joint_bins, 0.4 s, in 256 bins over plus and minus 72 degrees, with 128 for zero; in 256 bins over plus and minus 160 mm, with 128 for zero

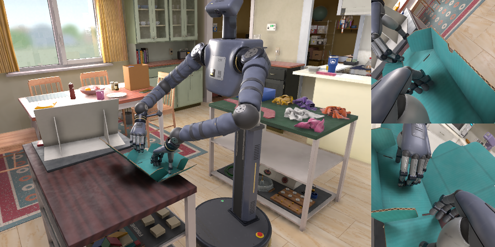R joints 37 39 -61 92 70 -38 -27, 516 -90 875, 8 15 -98, 48 86 17, 50, tips 15 14 124, 21 79 125, 4 79 126, -13 80 122, -27 82 109. L joints 53 40 -90 93 74 -31 -36, 472 84 836, 15 1 -99, -15 99 -2, 82, tips 13 3 124, 19 -95 125, 4 -91 125, -12 -92 121, -27 -94 107. Torso joints 810. Base. Camera 901 1135 1468, -44 -83 -34, -88 47 -2

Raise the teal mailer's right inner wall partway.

113 141 135 138 136 150 118 133 128 128 128 128 128 128 128 128 128 128 128 128 128 128 128 129 129 128 130 130 126 125 172 128 127 128 128 128 128 128 128 128 128 128 128 128 128 128 128 128 128 128
